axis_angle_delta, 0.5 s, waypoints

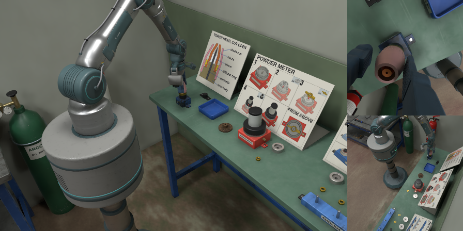R 585 157 100, 0 1 -100, -79 -61 0, 56. Camera -317 -992 1006, 48 65 -59, 76 -64 -11

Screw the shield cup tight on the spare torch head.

position: 1.9 -0.7 0.0; rotation: -0.01 0.00 1.00 51.6
